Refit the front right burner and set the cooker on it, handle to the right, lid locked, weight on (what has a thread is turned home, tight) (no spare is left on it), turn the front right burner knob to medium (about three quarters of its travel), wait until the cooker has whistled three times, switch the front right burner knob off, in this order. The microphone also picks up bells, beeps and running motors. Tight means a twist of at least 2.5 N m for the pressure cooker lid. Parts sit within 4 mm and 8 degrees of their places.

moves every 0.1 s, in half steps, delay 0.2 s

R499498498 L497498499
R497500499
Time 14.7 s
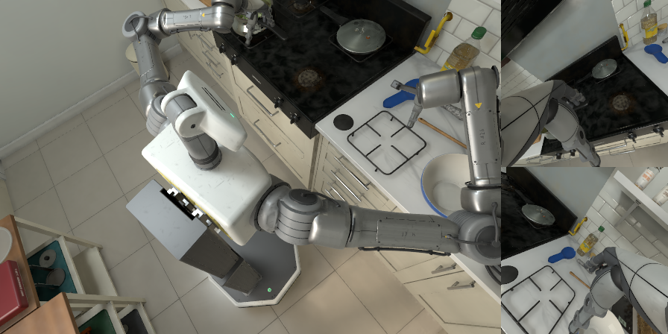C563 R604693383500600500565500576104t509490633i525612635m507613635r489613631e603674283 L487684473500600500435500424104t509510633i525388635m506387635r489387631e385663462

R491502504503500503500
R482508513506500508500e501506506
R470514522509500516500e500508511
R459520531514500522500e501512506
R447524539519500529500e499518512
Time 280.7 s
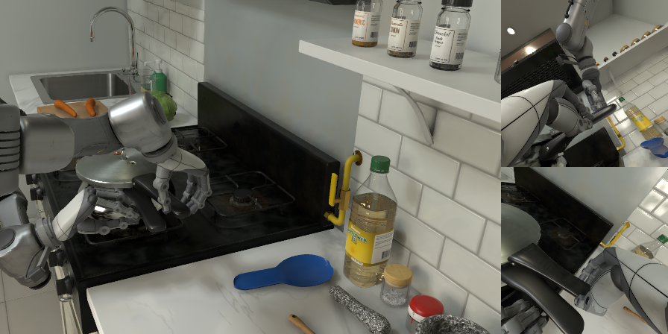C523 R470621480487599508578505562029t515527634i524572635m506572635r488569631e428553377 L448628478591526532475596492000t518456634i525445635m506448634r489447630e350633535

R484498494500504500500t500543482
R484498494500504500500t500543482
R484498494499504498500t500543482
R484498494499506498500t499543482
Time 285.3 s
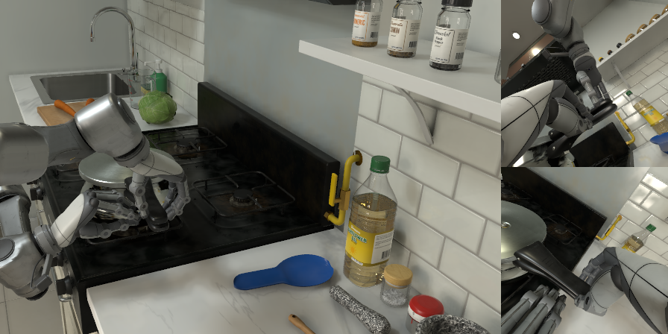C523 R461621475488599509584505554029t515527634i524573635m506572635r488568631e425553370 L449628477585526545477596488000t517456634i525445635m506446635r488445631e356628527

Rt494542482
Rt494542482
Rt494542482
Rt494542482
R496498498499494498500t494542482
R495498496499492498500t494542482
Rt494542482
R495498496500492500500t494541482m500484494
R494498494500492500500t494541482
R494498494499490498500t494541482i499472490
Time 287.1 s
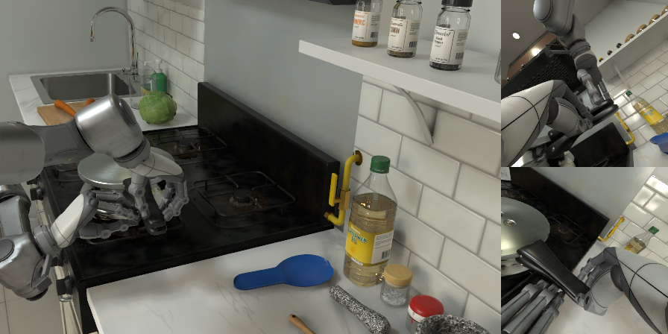C523 R461621473487599508581506558023t515531633i529572636m507569635r488563629e424552369 L449628477585526545477596488000t517456634i525445635m506446635r488445631e356628527

R491502501t494540482i493474490
Rt494540482i494473489
Rt494540482i495472489r500499500
Rt494540482
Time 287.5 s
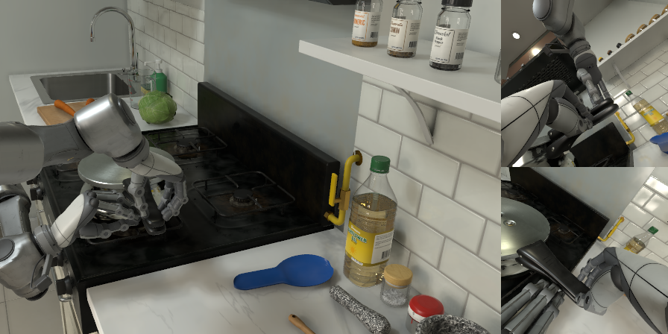C523 R461621473488599508581505558023t515531633i527571636m506569635r488562630e424552368 L448628477585526545477596488000t517456634i525445635m506446635r488445631e356628527

Rt494540482i494473489m500486494r500498500
Rt494540482r500497500
Rt505543480m500487494
Rt505543480
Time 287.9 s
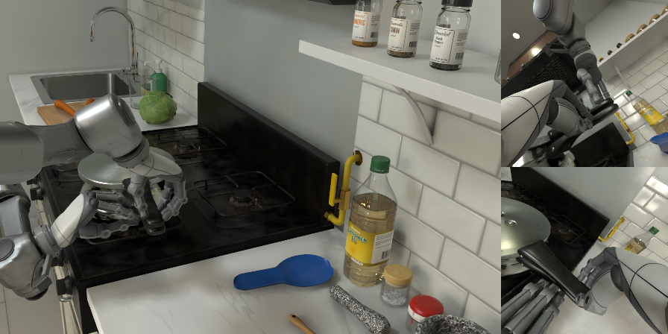C523 R461621473488599508581505559023t515530633i526571636m507568635r488562630e424552369 L448628477585526545477596488000t517456634i525445635m506446635r488445631e356628527

R497498499500500500500t505543480r501496499
Rt505543480
Rt505543480
Rt505543480
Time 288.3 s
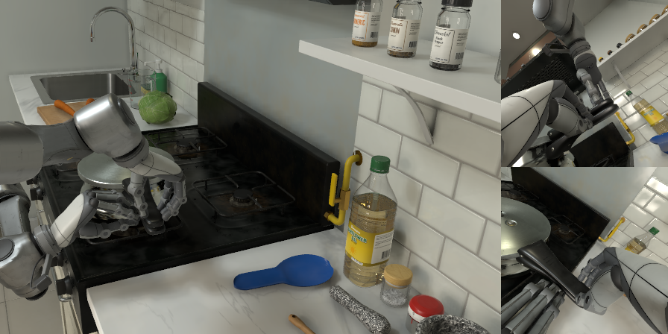C523 R461620473488599509581505558022t515531633i526570635m507569635r489562630e424552369 L449628477585526545477596488000t517456634i525445635m506446635r488445631e356628527

Rt505542480
Rt504538483i496477491m499489495r500498499 L489498498
R494506499499498498500t501519494i497491497m499499498r500506500 L477498491
R493506497501502497500t499496500i499508500m500511500r500517501 L467498486
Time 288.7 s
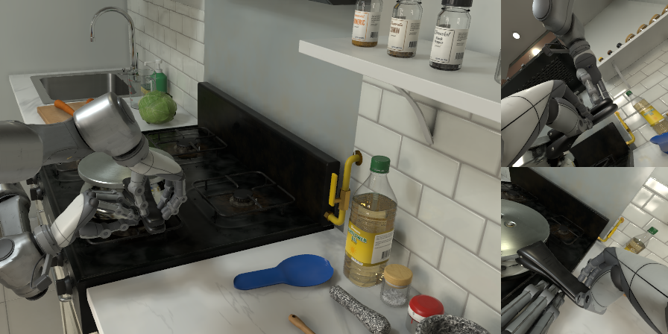C523 R461620473488599509581505558022t515531634i526570635m507569635r489562631e424552368 L448628477585526545477596488000t517456634i525445635m506446635r488445631e356629527

R493504500501510497500t498486501i500513500m500512500r500521501 L463498483
R493504504500516496500t497483501i500513500m500514501r500515500 L470498483
R491502508500520493500t497483501m500507500 L478498481
R490498511501518494500t499495500i500502500m500503500 L489498476
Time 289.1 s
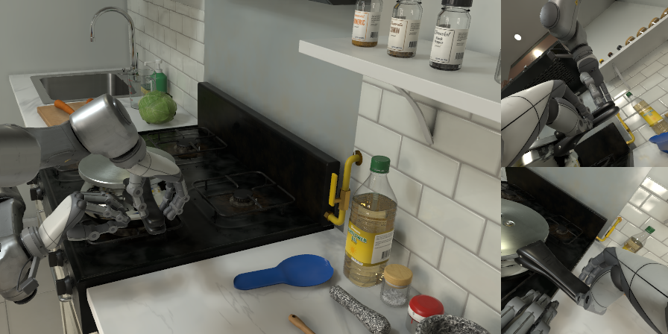C523 R460621473490599510584503554040t514524634i525580635m506580635r489581631e424554369 L442628473585526545477596488000t517456634i525445635m506446635r488445631e354631526

R489496509501512497500t500501500i500499500 L499498477500502500500
R488496515498506497500t501504500i500498500m500499500r500499500 L505498478500504500500
R485498524495502496500 L508496479
R483500532493502497500m500499500 L510498479499502498500
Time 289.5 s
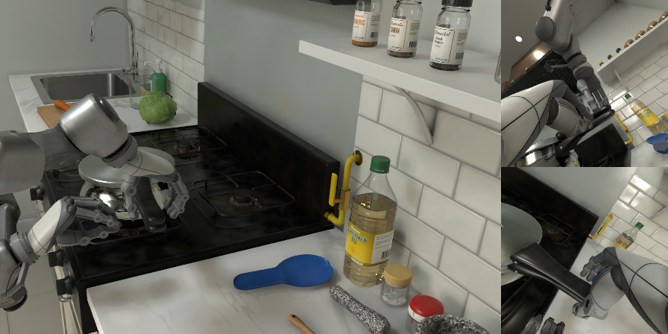C523 R459621475494599511590500544052t513516634i525584635m506584635r489584631e425556371 L441628468586526544476596488000t517456634i525445635m506446635r488445631e354631521

R482500535492500495500t500501500 L514498481499504498500
R481500533492500495500 L517498489
R481498533492500495500 L519498500e513486494
R481498533491500496500 L520498506e513484499
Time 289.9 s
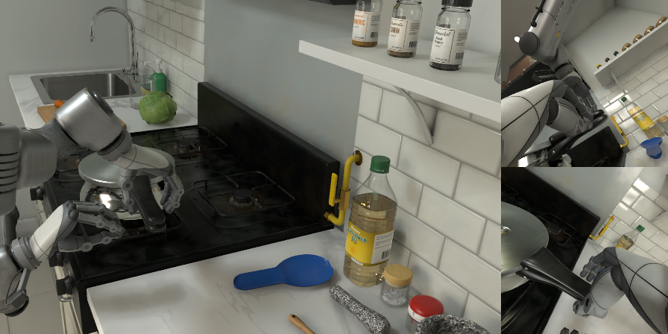C523 R456621481497600506590500543049t513518634i525584635m506583635r489583631e430558379 L444628464587526542477597488000t517456634i525445635m506446635r488445631e355629517

R482500531492500498500 L521498510e515482502
R486498523496500498500 L519496511e515482502
R492498510 L520498513e514482503
L515498509e511486502
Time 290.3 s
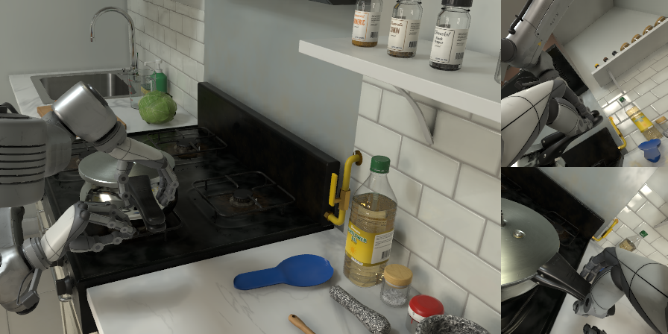C523 R453622488499600500590500543049t513518634i525584635m506583635r489583631e433559388 L449628465587526542477597488000t517456634i525445635m506446635r488445631e358626517

hold
hold
hold
hold
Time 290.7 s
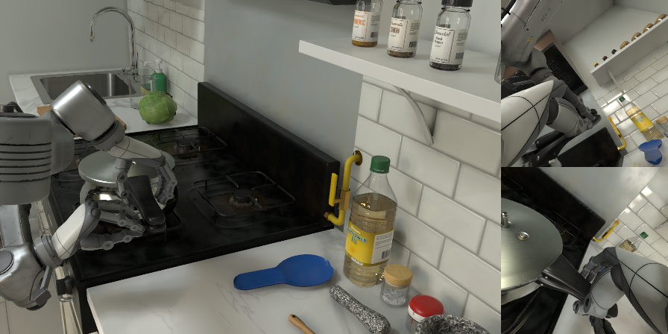C523 R453622488500600500590500543049t513518634i525584635m506583635r489583631e433559388 L452628467587526542477597488000t517456634i525445635m506446635r488445631e360624518

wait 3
R496498500499502498500
R491498501
R488498500500504500500
R489498498500506500500i500499500
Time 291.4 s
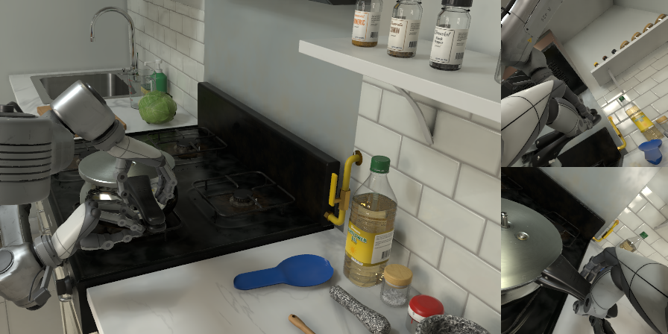C523 R452622488500600500591500542049t513518634i525584635m506583635r489583631e433559388 L452628467587526542477597488000t517456634i525445635m506446635r488445631e360624518

R489498498e501494502
R487498499498504501500
R487498499500506500500i499497500m500498500
R487500499500504500500i499496500
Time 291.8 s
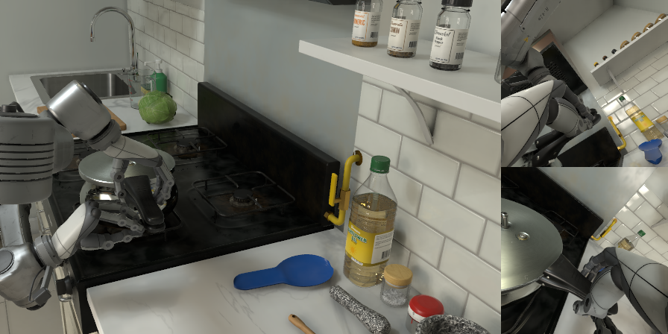C523 R451622488500600500592500539050t513518634i525585636m506584636r489583631e433558389 L453628467587526542477597488000t517456634i525445635m506446635r488445631e360624517

hold
Ri500494499m500496499
Ri500493499m500495499
Ri499492499m500494499
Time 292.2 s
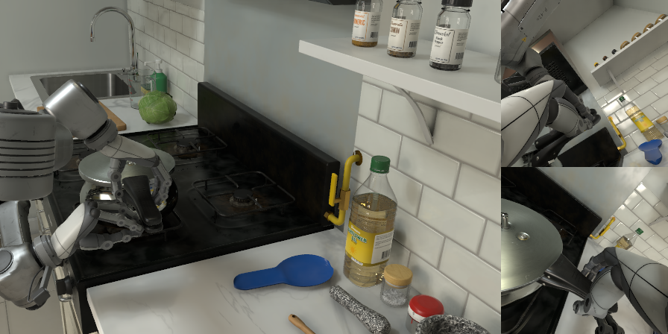C523 R450622487500600500593499537052t513518634i525587636m506586636r489585631e433559389 L452628467587526542477597488000t517456634i525446635m506446635r488445631e360624517

Ri499492499m500494499 Li500501500
Ri499492499r500498500
Ri499491499m500494498
R492498498m500493498
Ri499490499
Rr500498500
Ri499489499m499492499 Lt501497498
hold
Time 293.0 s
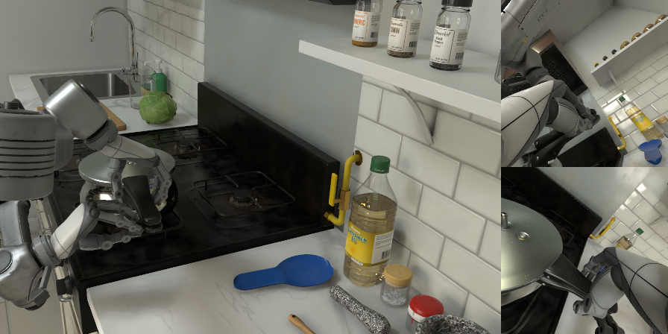C523 R450622487500600500593500537050t513518634i525585635m507585635r489584631e433559389 L452628466587526542477597488000t517456635i525447635m506446635r488445631e359624517

Ri499489499 Li500499500
Ri499489499m500492498 Li500499500
R489500498i499488498
R486500497
R485498495 Lt501497499
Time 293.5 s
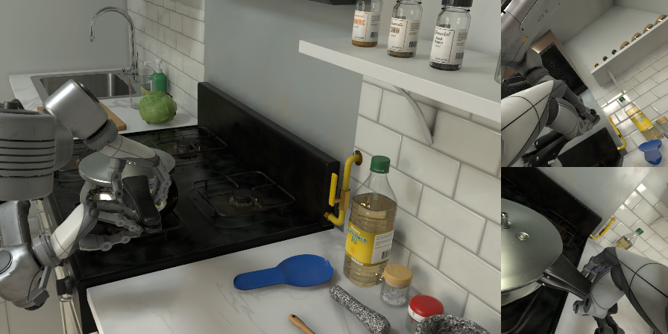C523 R450622487500600500593499537050t513518634i525585636m506584636r489583631e433559389 L452628466587526542477597488000t517457634i525447635m506447635r488445631e359624517

R485498495
R483498496i499486498m500491498
hold
Ri499485498m500489497r499498500 Lt501497499i501498501
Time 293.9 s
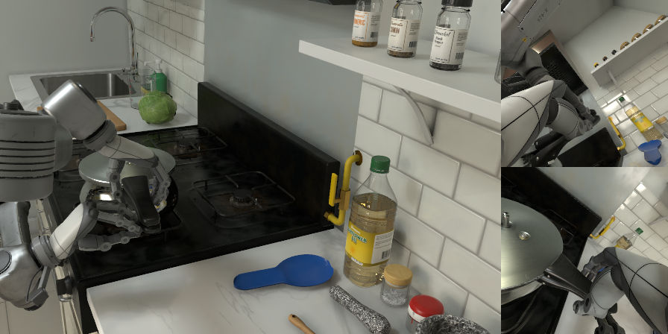C523 R449622487500600500593499537051t513518634i525586636m507585636r489584631e433559389 L452628466587526541477597488000t517458634i525448634m506447635r488445631e359624517

Ri499484498r499497500
R487498499i499483498 Li501497501
Ri499483497m499488497r500497500
Ri499482497
Rm500488497 Lt501497499
Ri499482497m500488497
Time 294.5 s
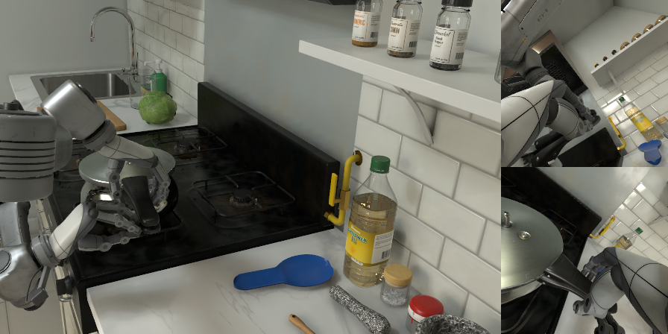C523 R449622487500600500593500537051t513518634i525586636m506585636r488584632e433559389 L452628466587526541477597488000t517458634i525448634m506447635r488445631e359624517

Ri498481497m500487497r501497499 Li501496501
Ri498481496m500487496
R488498500t500497500i499484497m500490497r501501499
R498498504t499494500i499488498m500495497r500506500
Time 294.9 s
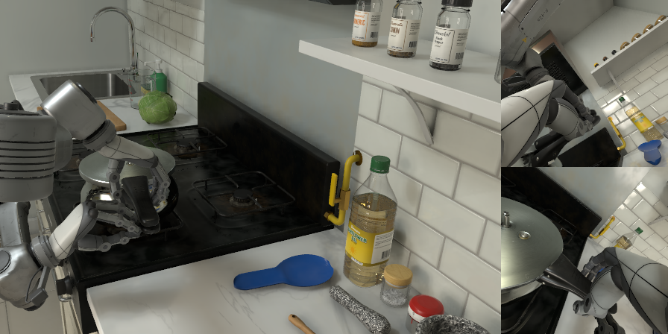C523 R449622487500600500593500537050t513518634i525585636m507584636r489583631e433559389 L452628466587526541477597488000t517458634i525448634m506447635r488445631e359624517

R504492507t500498500i499485497m499492497r500503500
R507474507t499497500i499490498m499497498r500505500
R508452512t499495500i499497499m500503500r500506500 L497498502
R512432530500496500500t499491500i499505501m500513502r500509500 L479494492
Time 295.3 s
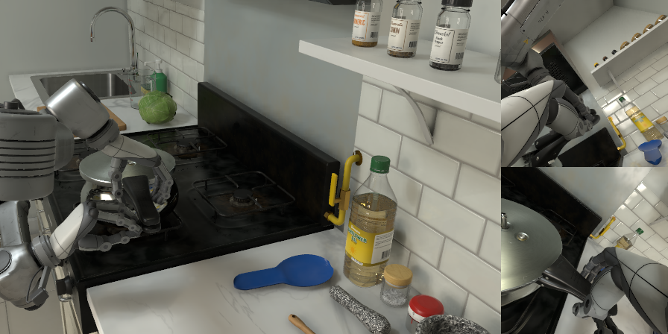C523 R451620488500600500593500537048t513515634i525579634m506579633r489587631e433558390 L452628466587526542477597488000t517457633i525446634m506447635r488445631e359624517

R519430552498494501500t498489500i500519502m500518502r500510500 L459490484
R525454579498490504500t498489499i501522501m500518501r500511500e514474570 L448490478t504482492i498510496m500505497
R528480599498486504500t498489499i501520500m500515500r500511500 L445490478t507467482i495518491m499510495
R529492605498484504500t498489499i500512500m500512500r500510500 L450490477t507466480i495519490m499510494
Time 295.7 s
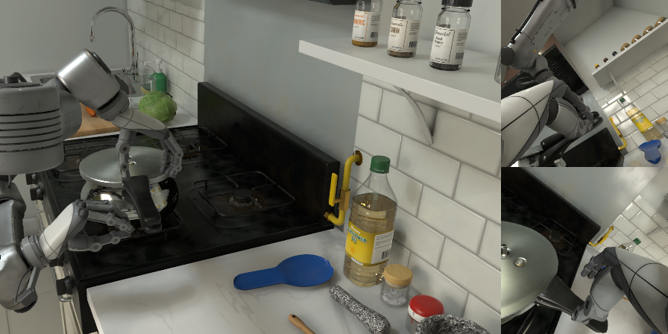C523 R456608501498600499591503542082t510501634i524598636m506601635r489602631e435551399 L443627462587526542477597488000t518453632i526445635m507447634r488445631e358626518

R529492605498484504500t499491499i500508500m500510500r500509500 L458492482t505477487i496514493m499506496
R528492603498484504500i500507499 L474494488t503488493i498512495m500500499
R528492603498484501500r500503500 Lt501497498i498507498m500497502
R529494605498486501500t500499500e491506605 Lt499507502i496499501m501495503
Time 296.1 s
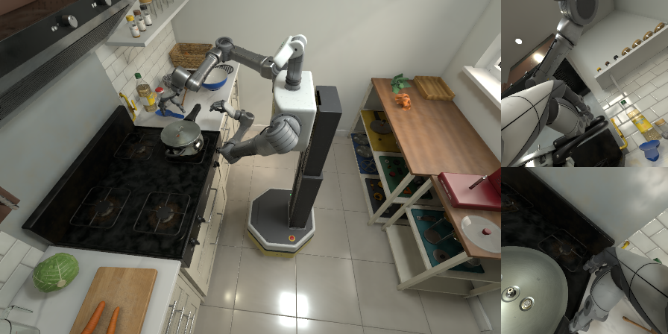C550 R378699516508600500400508505104t509491633i525610636m506612635r489612631e455643585 L434718553405526514526597496000t520446629i530445634m506452631r488445631e468721460

R415496429499486497500e453502402 Lt498510503i498499501m501495503
R417494430499484497500 L502498496
R419496430501484498500
R420506429501486498500
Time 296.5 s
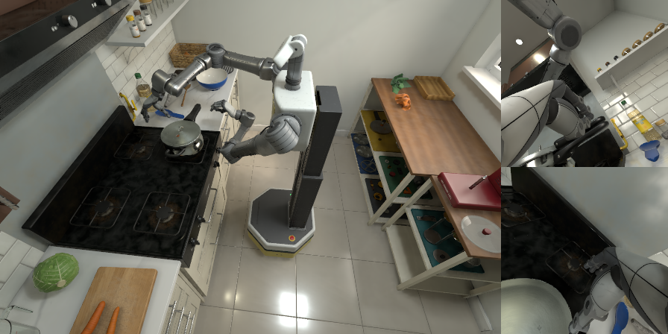C550 R357697499512599501401512492104t509490633i525612635m506613635r489613631e445644564 L433718553405526514526597497000t519452630i527442636m506451633r488445631e468721460

R428522430500488500500
R453556443500490500500 Lm500495502
R479582458
R497596472 Lt499506501i499501499
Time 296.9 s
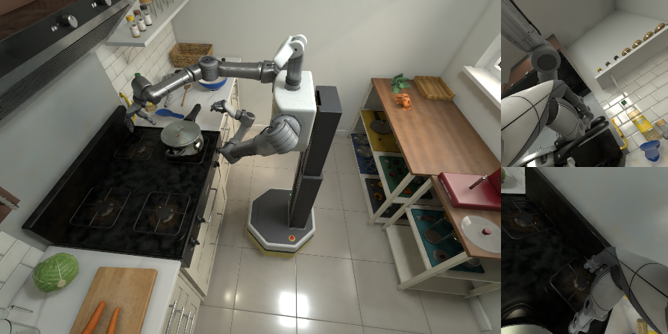C550 R345703487515599502402515484104t509490633i525612635m506613635r489613631e439649536 L433718552404526514526597497000t519452630i527442636m506450633r488445631e468721460

R506594481
R511580489e504548485 Lt501494497i498506497m500502499
R513566495e503536493 Lt498509502i500499501m500499501
R515556496e505534498 Lt498509502
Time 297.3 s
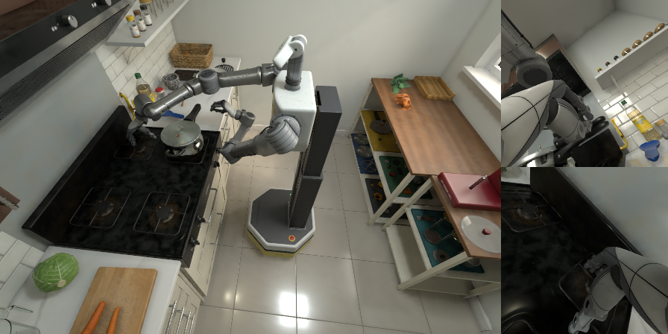C550 R344724482514599502402514484104t509490633i525612635m506613635r489613631e440661529 L433718553405526514526597497000t518456630i526445635m506447634r488445631e468721460

R514548497e504532495 Li500498501
R509526499e503518493 Lt499503501i500501500
hold
Lt500499499i499504498m500501499
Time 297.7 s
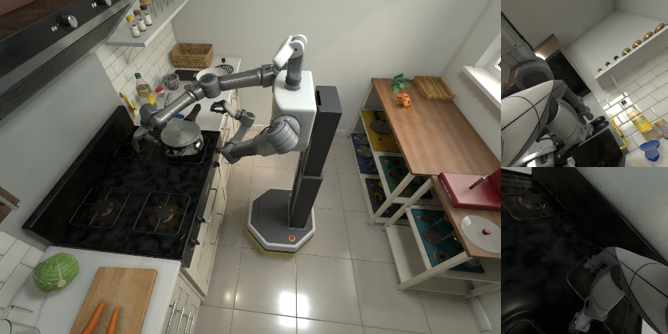C550 R346733482514599502402514484104t509490633i525612635m506613635r489613631e440666530 L434718553405526514526597497005t516465633i526443636m506445635r488445631e468721460

Lt504481493i496513494m500506497
R504496500500498500500 Lt507467484i495520489m499511494
Lt507465482i495520489m499511494
Lt505477489i497516492m500506497
